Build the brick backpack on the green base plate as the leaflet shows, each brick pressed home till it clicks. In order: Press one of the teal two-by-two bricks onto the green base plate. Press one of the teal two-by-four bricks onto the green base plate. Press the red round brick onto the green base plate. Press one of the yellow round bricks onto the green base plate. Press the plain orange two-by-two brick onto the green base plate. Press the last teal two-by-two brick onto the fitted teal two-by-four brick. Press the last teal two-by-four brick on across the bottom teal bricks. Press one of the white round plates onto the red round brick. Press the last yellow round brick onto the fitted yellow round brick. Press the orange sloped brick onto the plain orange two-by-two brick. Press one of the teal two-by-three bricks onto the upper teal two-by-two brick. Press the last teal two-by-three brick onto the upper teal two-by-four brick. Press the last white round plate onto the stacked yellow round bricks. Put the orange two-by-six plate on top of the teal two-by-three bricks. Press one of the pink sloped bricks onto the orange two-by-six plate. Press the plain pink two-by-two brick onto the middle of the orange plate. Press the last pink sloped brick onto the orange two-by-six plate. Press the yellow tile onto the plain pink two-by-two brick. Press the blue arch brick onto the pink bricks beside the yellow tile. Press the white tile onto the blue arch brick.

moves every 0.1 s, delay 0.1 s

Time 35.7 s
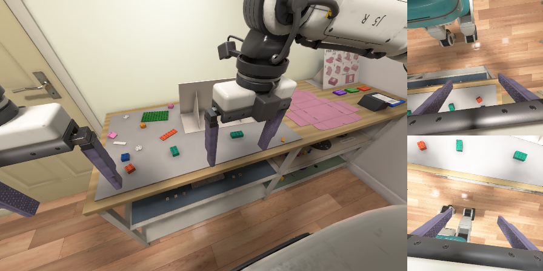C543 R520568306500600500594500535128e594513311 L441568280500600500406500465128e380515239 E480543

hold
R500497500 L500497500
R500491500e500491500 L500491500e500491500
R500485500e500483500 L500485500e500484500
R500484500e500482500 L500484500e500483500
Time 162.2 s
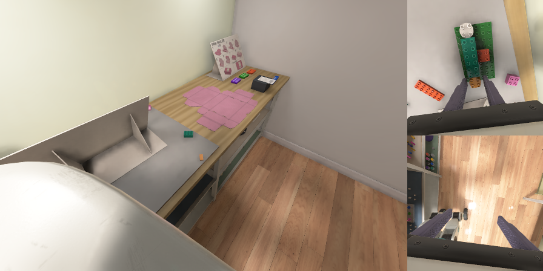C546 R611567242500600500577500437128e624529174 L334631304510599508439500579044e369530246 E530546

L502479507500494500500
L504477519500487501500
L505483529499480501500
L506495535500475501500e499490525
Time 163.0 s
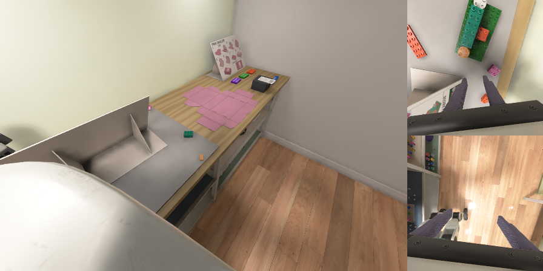C546 R611567242500600500577500437128e624529174 L338623326503599512406499535044e369523258 E530546

L506506538502472500500
L505505538502472500500
L506506537503472500500
L506507536503473500500
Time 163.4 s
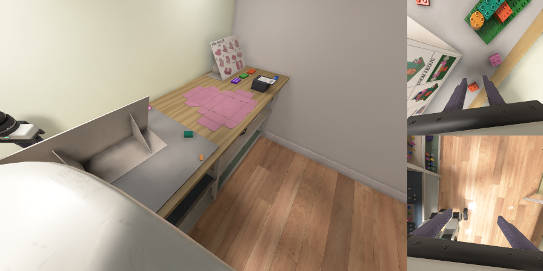C546 R611567242500600500577500437128e624529174 L340625343497599514400498492044e370525271 E530546

L505508530503478500500
L503510521502486500500
L501509511502492500500
L501505504501496500500
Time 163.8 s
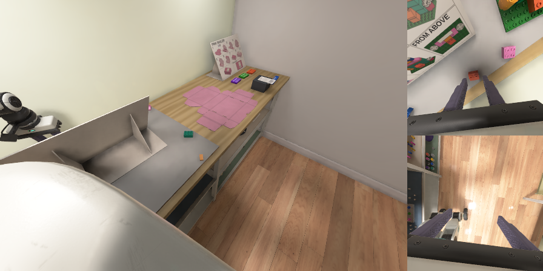C546 R611567242500600500577500437128e624529174 L342629355493598516406499465044e372528281 E530546

L500501501
hold
hold
hold
L500508500
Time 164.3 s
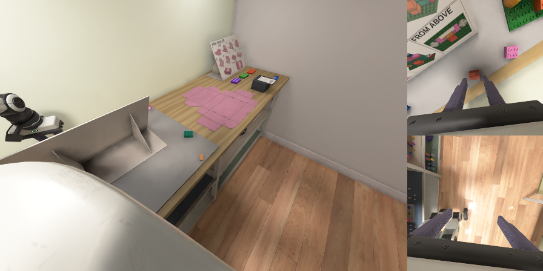C546 R611567242500600500577500437128e624529174 L342630356493598516407499463044e373529282 E530546

L501516500
L501517500
L500513500
L500507500
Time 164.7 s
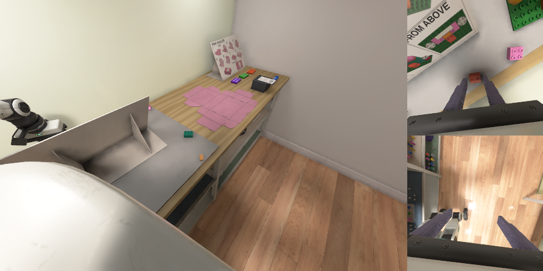C546 R611567242500600500577500437128e624529174 L342635355493598516407499463044e373531284 E530546

L500502500
hold
L500500500500500500460
L500500500500500500460
L500500500500500500460
hold
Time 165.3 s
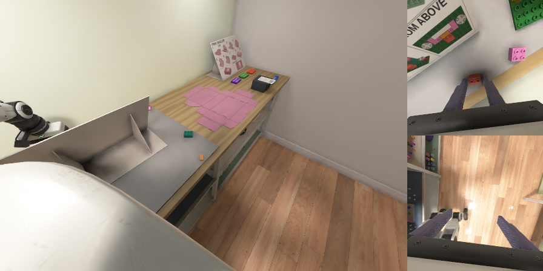C546 R611567242500600500577500437128e624529174 L342637356493598516407499463044e374532285 E530546

hold
L500500500500500500490
L500500500500500500490
L500500500500500500490
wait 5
L500491500
L499481499
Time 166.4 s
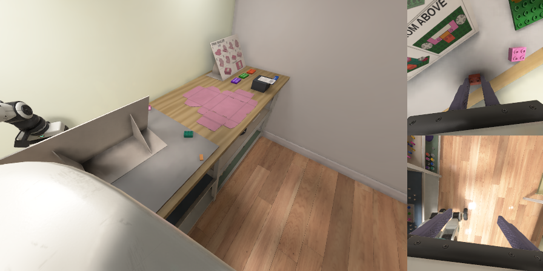C546 R611567242500600500577500437128e624529174 L342637356493598516407499463031e374532285 E530546

L496472491500499500500
L492468482500497499500
L486477470500495499500
L482489461500494499500
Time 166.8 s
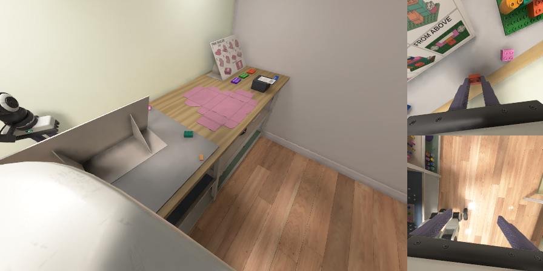C546 R611567242500600500577500437128e624529174 L340626352492598516408499461031e372526278 E530546

L480495457500494500500
L479496456500494500500
L480497455499494500500
L480497455499494500500
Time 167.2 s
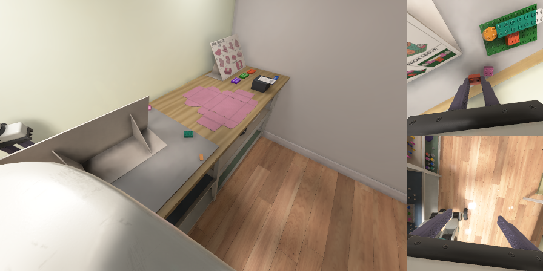C546 R611567242500600500577500437128e624529174 L332622333491598516412500452031e370519265 E530546

L479497456500493500500
L479497457500493499500
L480498458499494500500
L482499462499495500500
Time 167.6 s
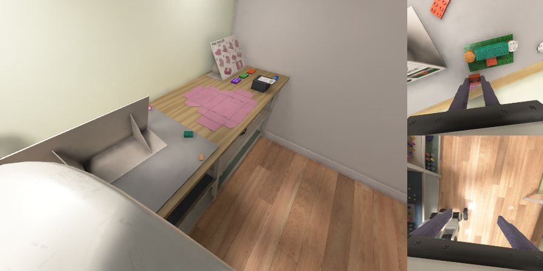C546 R611567242500600500577500437128e624529174 L323621314490598515417500444031e370517252 E530546

L487503472500496500500
L492507483500497500500
L496506492
hold
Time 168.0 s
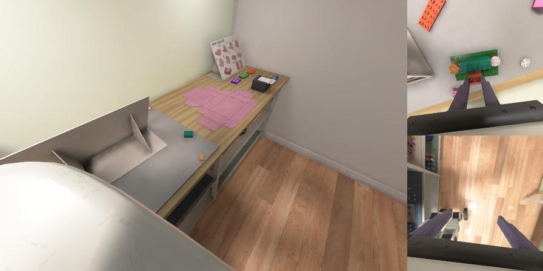C546 R611567242500600500577500437128e624529174 L317622301489598514421500439031e371518245 E530546

hold
L500500500
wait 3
L499507501
L499514502500501500500
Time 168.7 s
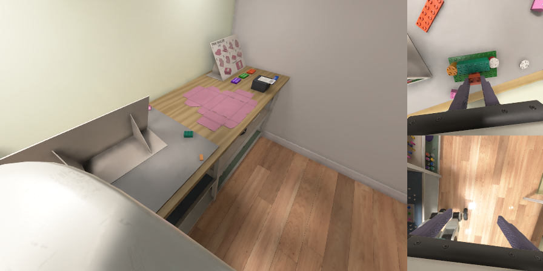C546 R611567242500600500577500437128e624529174 L317623300489598514421500438031e371518245 E530546

L499515501
L500511499
L501507499
L501504500
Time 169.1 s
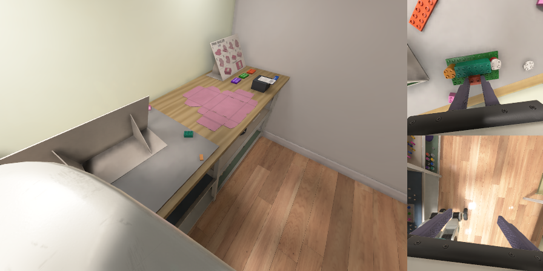C546 R611567242500600500577500437128e624529174 L316628301489598514421500439031e370522246 E530546

L500504500
L500504500
L500505500
L500509500
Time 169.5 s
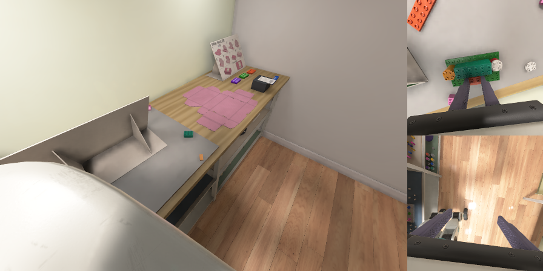C546 R611568242500600500577500437128e624529174 L316630301489598514421500439031e369523247 E530546

L500513500
L500514500
L500515500
L500514500
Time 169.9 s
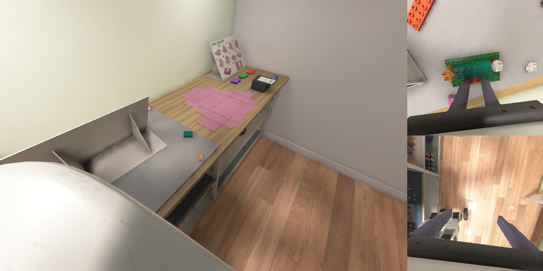C546 R611568242500600500577500437128e623529174 L315631301488598515421500439031e368524248 E530546

L500510500
L500506500
L500503500
L500502500
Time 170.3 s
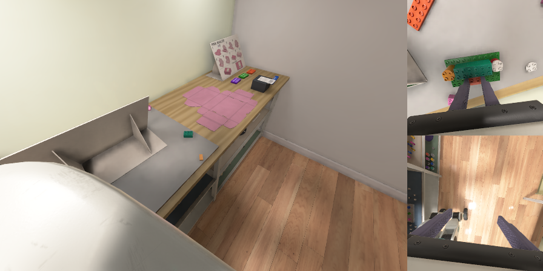C546 R611568242500600500577500437128e623529174 L316630301488598515421500439031e369524247 E530546

hold
hold
L500501500500500500513
hold
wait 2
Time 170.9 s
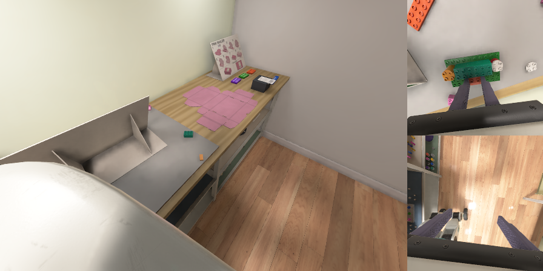C546 R611567242500600500577500437128e624529174 L316630301488598515421500439031e369523246 E530546

hold
hold
L500498500
L500490500
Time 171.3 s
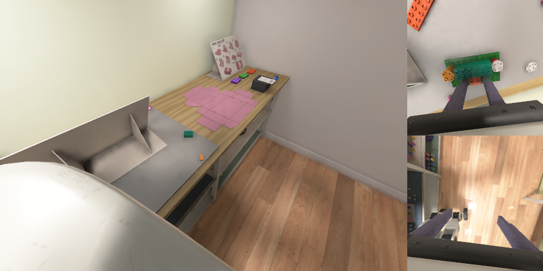C546 R611567242500600500577500437128e624529174 L316631301489598515421500439044e369523246 E530546

L502481502499501500500
L508474510498505500500
L514471520498509500500
L521478529497512500500
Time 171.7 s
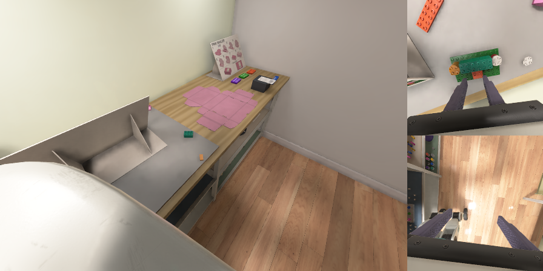C546 R611567242500600500577500437128e624529174 L319621304489599513418499443044e370519246 E530546

L526487535496515500500
L528492539496517500500e500495525
L528493539497517500500e501495525
L529493538497517499500e500501525
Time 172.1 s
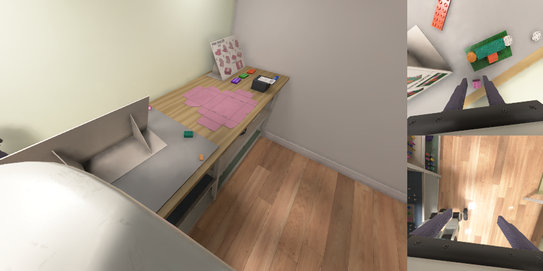C546 R611567242500600500577500437128e624529174 L330615319492599510407496464044e371514254 E530546

L528492538497517499500
L527492539497516500500
L528492539497516500500
L528492538497517499500
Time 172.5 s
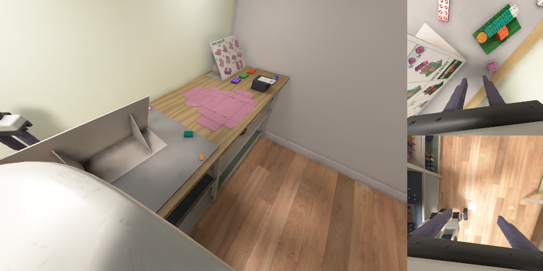C546 R611567242500600500577500437128e624529174 L342612336494600507401495489044e371515265 E530546

L528492538497517499500
L528493538498517499500
L527493538498517499500
L526493537498516498500
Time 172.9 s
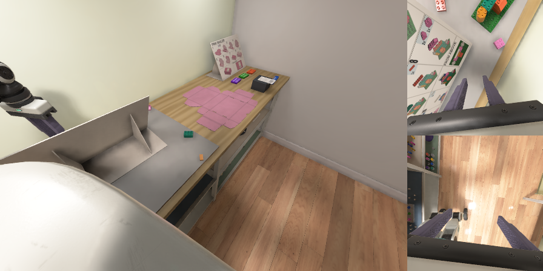C546 R611567242500600500577500437128e624529174 L355608353497600503401497516044e372521278 E530546

L525493533498514498500
L519495526498511499500
L513496518499508500500
L507498510500504500500
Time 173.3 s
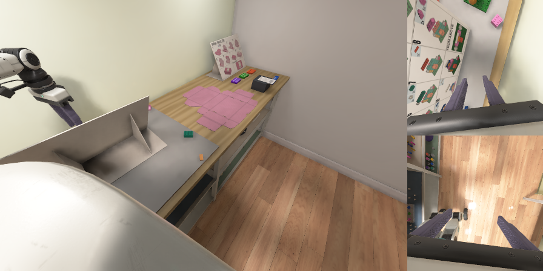C546 R611567242500600500577500437128e624529174 L364606366500600500406500535044e376531291 E530546

hold
hold
hold
B500500495
B500500481
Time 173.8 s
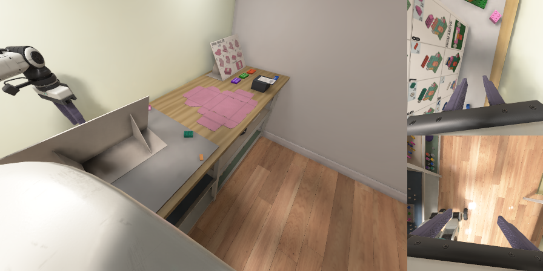C546 R611567242500600500577500437128e624529174 L366605368500600500407500537044e377533294 E530546

L501500500 B500500464
R501500499 L502500501 B500500453
B500500455
B500500467
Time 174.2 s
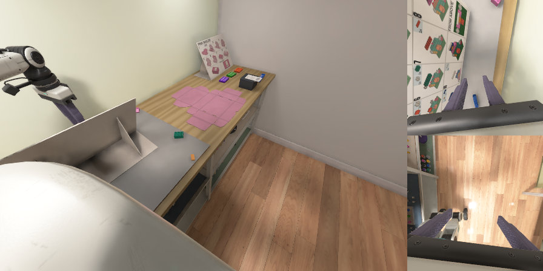C546 R611567242500600500577500437128e624529174 L366605368500600500407500537044e377533294 E530546

R499500500 B500500485
R499500501 L498500499
hold
hold
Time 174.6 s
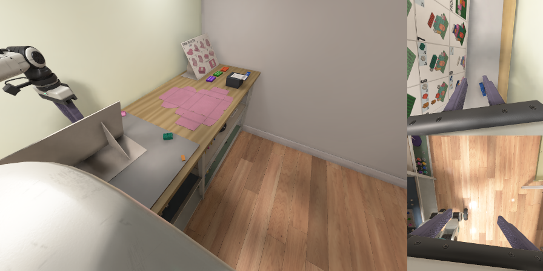C546 R611567242500600500577500437128e624529174 L366605368500600500407500537044e377533294 E530546

hold
L503490501500501500500
L509481503500503500500
L524482509500508500500
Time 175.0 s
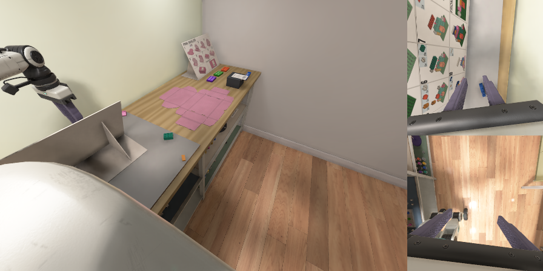C546 R611567242500600500577500437128e624529174 L366603368500600500407500537044e377533294 E530546

L538488515500513500500
L546494518500515500500
L549499518500516500500
L550501518500517500500
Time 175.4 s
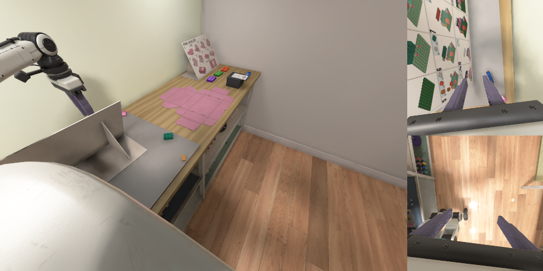C546 R611567242500600500577500437128e624529174 L381598374500600500415500552044e380536298 E530546

L550500518500517500500
L550500519500516500500
L550501519500517500500
L550501517500517500500
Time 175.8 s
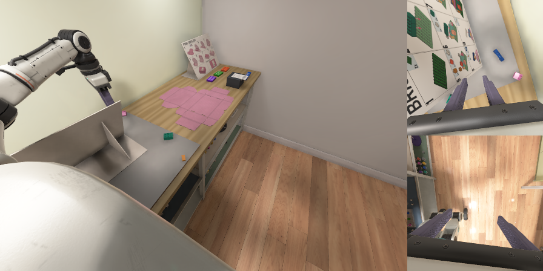C546 R611567242500600500577500437128e624529174 L403598382500600500431500572044e389544309 E530546

L551500515500517500500
L552500510500517500500
L552500503500517500500e521504513
L551500494500517500500e515502509
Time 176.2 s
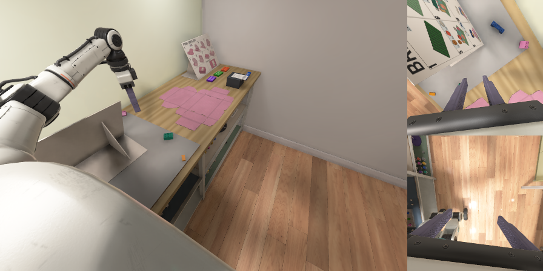C546 R611567242500600500577500437128e624529174 L426598388500600500452500588044e402548319 E530546

L550502487500517499500
L547510484500516499500
L540520484500514500500
L524535490500508500500
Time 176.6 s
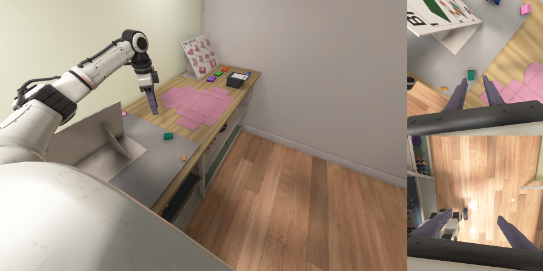C546 R611567242500600500577500437128e624529174 L447599384500600500476500597044e408550323 E530546

L509547496500503499500
L501551499
L500548500
L500537501
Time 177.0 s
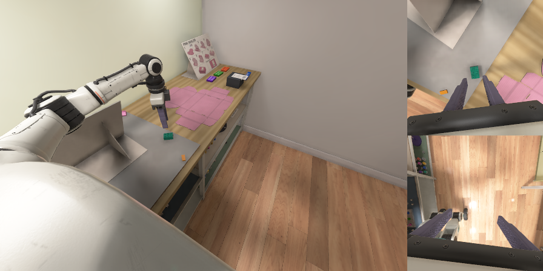C546 R611567242500600500577500437128e624529174 L454618381500600500484500599044e409557321 E530546

L499525500
L499513500
hold
L501500500
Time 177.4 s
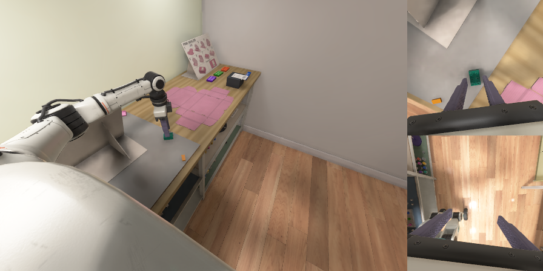C546 R611567242500600500577500437128e624529174 L454630381500600500484500599044e409561320 E530546

hold
hold
hold
L499508500
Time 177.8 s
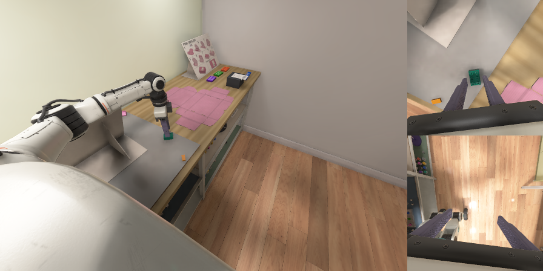C546 R611567242500600500577500437128e624529174 L454630381500600500484500599044e409561320 E530546

L499517499
L499518499
L499513500
L500507500
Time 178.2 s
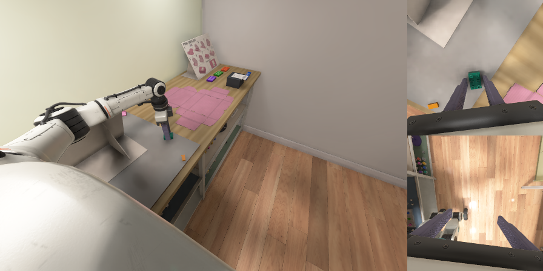C546 R611567242500600500577500437128e624529174 L454636381500600500484500599044e409563320 E530546

hold
hold
L500500500500500500460
L500500500500500500460
L500500500500500500460
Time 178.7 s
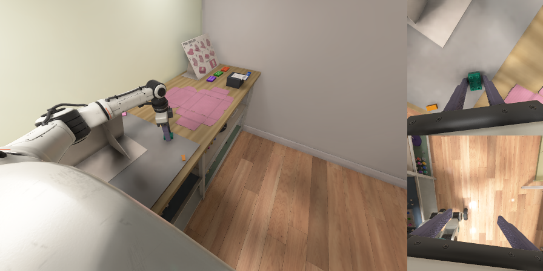C546 R611567242500600500577500437128e624529174 L454637381500600500484500599044e410564320 E530546

L500500500500500500464
hold
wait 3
L500489500
L501478499
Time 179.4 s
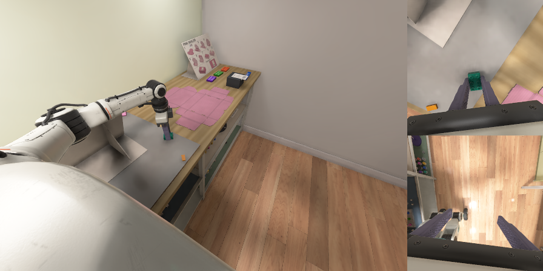C546 R611567242500600500577500437128e624529174 L454637381500600500484500599031e410564320 E530546

L504469491500497500500
L508467482500494500500
L508476469499489500500e483489493
L503488459499485500500
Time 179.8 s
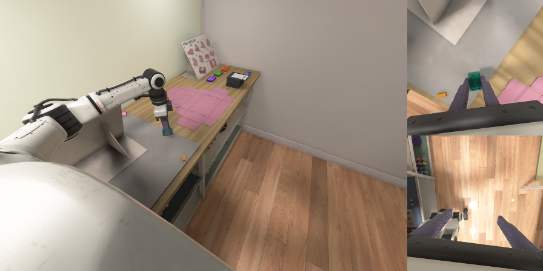C546 R611567242500600500577500437128e624529174 L456624375500600501477499597031e406560319 E530546

L488495459499485500500
L476498465499486500500
L477504475498489499500
L484508484498493499500
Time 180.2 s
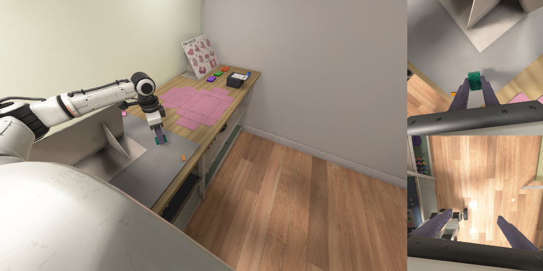C546 R611567242500600500577500437128e624529174 L450622359500600501457499590031e394554311 E530546

L492506493499497500500
hold
hold
hold
B498500500
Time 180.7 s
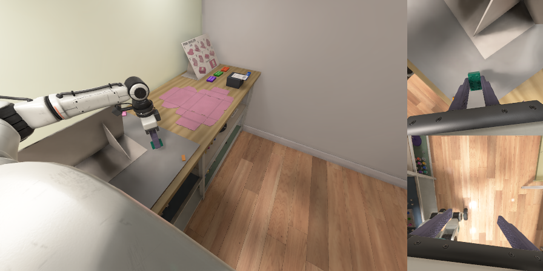C546 R611568242500600500577500437128e624529174 L447624356500600500453500588031e389551308 E530546

B491500500
B481500500
B470500500
B461500500
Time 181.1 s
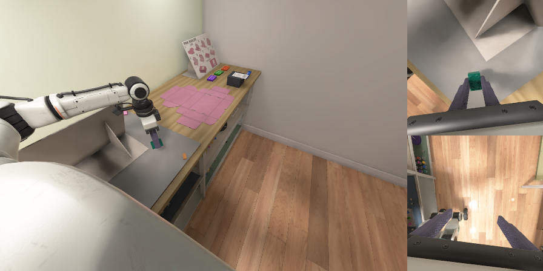C546 R611568242500600500577500437128e624528174 L447624356500600499453500588031e389551307 E530546

B454500500
B447500500
B441500499
B437500499
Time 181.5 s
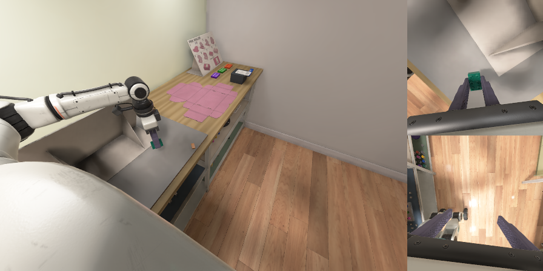C546 R611568242500600500577500437128e624528174 L447624356500600500453500588031e389551308 E530546

B435500500
B433500500
B434500500
B436500500
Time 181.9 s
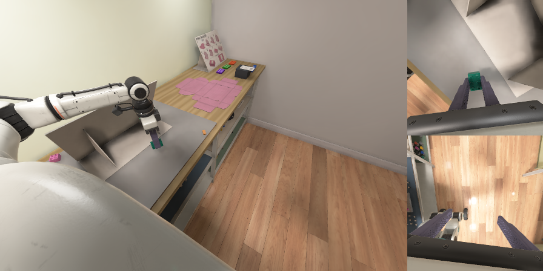C546 R611568242500600500577500437128e624529174 L447624356500600500453500588031e389551308 E530546

B439500499
B443500499
B450500500
B457500500
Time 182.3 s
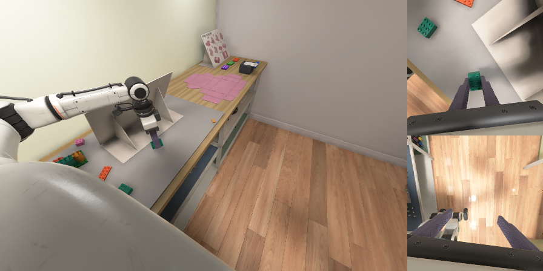C546 R611567242500600500577500437128e624529174 L447624356500600500453500588031e389551308 E530546

B465500500
B475500500
B485500500
B494500500
